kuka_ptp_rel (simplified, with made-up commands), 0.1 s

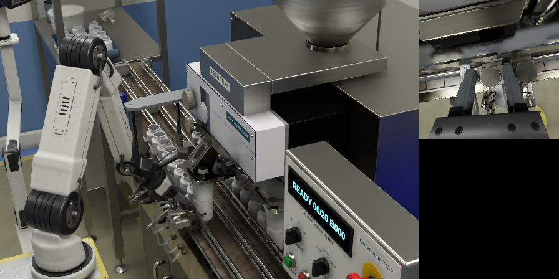R joints -46 28 135 67 -35 -23, 451 207 75, 70 -4 -71, -7 -100 0, 34. Camera -10 -1203 1045, 31 82 -48, 93 -37 -4

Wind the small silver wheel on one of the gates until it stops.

PTP_REL {A1 -1.18, A2 1.16, A3 -2.38, A4 8.52, A5 -2.19, A6 -2.36}
